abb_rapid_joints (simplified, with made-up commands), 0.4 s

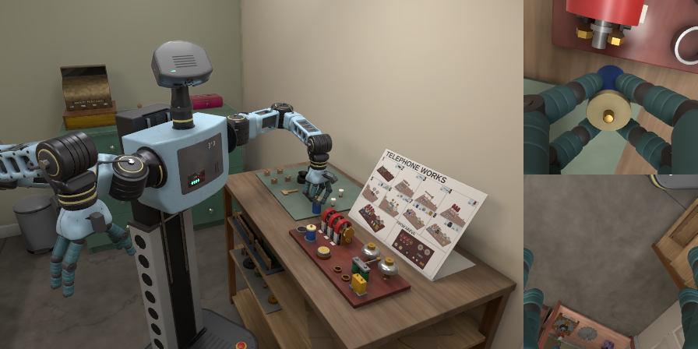R joints 61 125 -39 121 119 -104 -83, 250 -459 312, -1 1 -100, 0 100 1, 112, tips 19 -66 131, 19 66 131, -19 66 131, -19 -66 131. L joints 87 89 -93 129 -95 85 -74, 355 338 110, 1 1 -100, -41 -91 -1, 9, tips 19 11 130, 19 -14 131, -19 -12 130, -19 10 130. Torso joints 692. Base. Camera 801 -739 735, -49 77 -41, 85 53 -1
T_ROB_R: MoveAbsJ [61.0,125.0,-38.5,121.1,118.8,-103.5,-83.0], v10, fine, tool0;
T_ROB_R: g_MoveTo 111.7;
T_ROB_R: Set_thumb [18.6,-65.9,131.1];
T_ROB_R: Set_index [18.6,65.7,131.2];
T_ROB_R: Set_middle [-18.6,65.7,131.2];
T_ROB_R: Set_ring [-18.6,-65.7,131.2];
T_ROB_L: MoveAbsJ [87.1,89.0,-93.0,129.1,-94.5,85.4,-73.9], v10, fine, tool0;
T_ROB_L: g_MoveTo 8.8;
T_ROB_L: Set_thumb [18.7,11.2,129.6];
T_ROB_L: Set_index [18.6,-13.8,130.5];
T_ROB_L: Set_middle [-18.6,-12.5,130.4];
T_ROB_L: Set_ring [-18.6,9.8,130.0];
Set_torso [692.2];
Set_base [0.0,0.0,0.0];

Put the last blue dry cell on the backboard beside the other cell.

T_ROB_R: MoveAbsJ [61.2,125.0,-38.6,121.2,118.9,-103.5,-83.0], v10, fine, tool0;
T_ROB_R: Set_thumb [18.6,-65.8,131.2];
T_ROB_L: MoveAbsJ [92.3,75.5,-101.3,134.8,-96.2,82.7,-55.3], v300, fine, tool0;
T_ROB_L: g_MoveTo 0.0;
T_ROB_L: Set_thumb [18.1,5.6,127.2];
T_ROB_L: Set_index [18.6,-3.2,126.4];
T_ROB_L: Set_middle [-18.6,-2.7,126.4];
T_ROB_L: Set_ring [-18.6,-0.7,125.2];
Set_base [0.1,-0.1,0.0];
